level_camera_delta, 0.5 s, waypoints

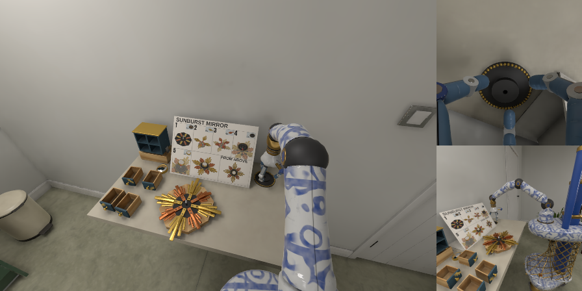R 238 661 589, -1 100 -2, -97 0 24, 61, tips 0 -39 141, 33 19 141, -33 20 141. Base. Camera 717, 0 63 78, 100 0 0

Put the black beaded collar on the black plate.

R502514523501499500501t500500500i500500500m500500500 B500500500
